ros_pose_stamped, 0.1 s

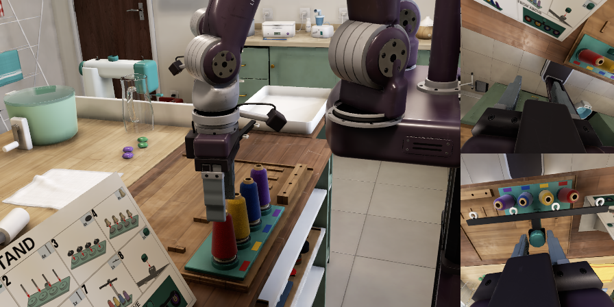R 391 94 280, 0 -1 -100, -9 100 0, 39. L 247 411 281, 0 -1 -100, 18 -98 1, 62. Base. Camera -40 1059 650, 35 -86 -38, -93 -36 -4
right_pose: {position: {x: 0.3913, y: 0.0936, z: 0.2798}, orientation: {x: 0.045, y: -0.999, z: 0.003, w: 0.002}}
right_gripper: {position: 0.0393}
left_pose: {position: {x: 0.2465, y: 0.4114, z: 0.2808}, orientation: {x: 0.996, y: 0.090, z: 0.000, w: 0.003}}
left_gripper: {position: 0.0624}
base: {forward: 0.0000, left: 0.0000, turn_left: 0.000}

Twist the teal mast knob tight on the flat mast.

right_pose: {position: {x: 0.3912, y: 0.0938, z: 0.2796}, orientation: {x: 0.219, y: -0.976, z: 0.004, w: 0.003}}
left_pose: {position: {x: 0.2463, y: 0.4112, z: 0.2809}, orientation: {x: 0.996, y: 0.090, z: 0.000, w: 0.003}}
base: {forward: -0.0001, left: 0.0000, turn_left: 0.000}
